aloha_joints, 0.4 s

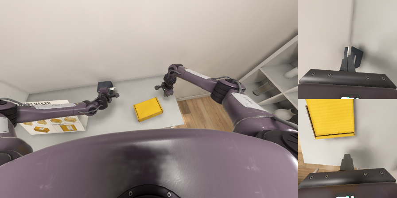R joints 56 25 -79 59 -69 -23 9, 525 -171 115, 0 0 -100, 96 29 0, 0. L joints 63 54 -121 94 21 -44 7, 567 279 179, 82 8 -57, -57 -5 -82, 0. Torso joints 909. Base. Camera 120 -4 841, 46 -3 -89, -7 -100 0
[1.108, 0.938, -2.110, 1.646, 0.375, -0.771, 0.130, 0.00, 0.978, 0.442, -1.383, 1.026, -1.198, -0.400, 0.155, 0.00, 0.909, 0.000, 0.000, 0.000]

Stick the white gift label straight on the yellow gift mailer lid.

[1.065, 0.778, -2.127, 1.725, 0.477, -1.043, 0.093, 0.00, 0.978, 0.442, -1.383, 1.025, -1.198, -0.399, 0.154, 0.00, 0.909, 0.000, 0.000, 0.000]
